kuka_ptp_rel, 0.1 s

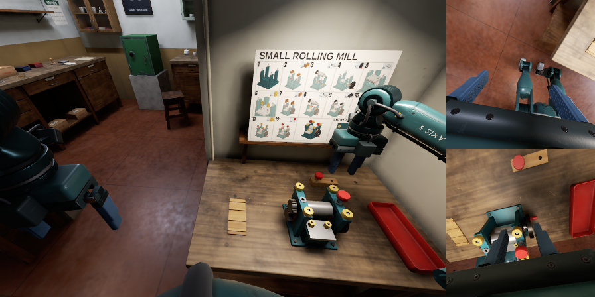R joints 63 70 -52 98 -94 106 38, 423 -404 198, -7 2 -100, -22 -98 -1, 45. L joints 142 61 -124 138 -64 82 -112, 290 221 270, -1 0 -100, 0 -100 0, 110. Torso joints 431. Base. Camera 115 -10 552, 78 -9 -61, -12 -99 0

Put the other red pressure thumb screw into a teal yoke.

R: PTP_REL {A1 0.83, A2 -1.53, A3 -0.80, A4 -2.10, A5 -1.60, A6 0.83, A7 -10.86}
